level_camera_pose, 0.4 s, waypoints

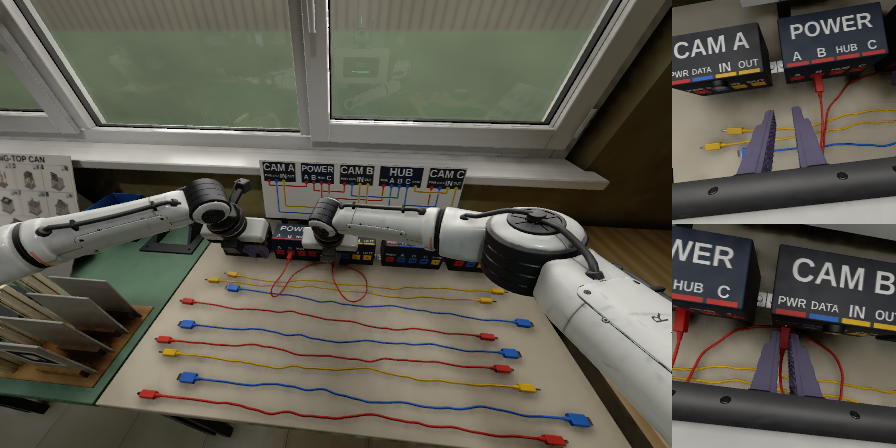R -8 512 439, 4 93 38, 100 0 -9, 12. L -210 456 415, 3 92 39, 100 0 -8, 23. Base. Camera 561, 0 65 76, 100 0 0
R498628360504593538600500491012 L448614354503592539600500492023 B500500500

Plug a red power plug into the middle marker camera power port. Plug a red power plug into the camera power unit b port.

R498628363504592539600500491000
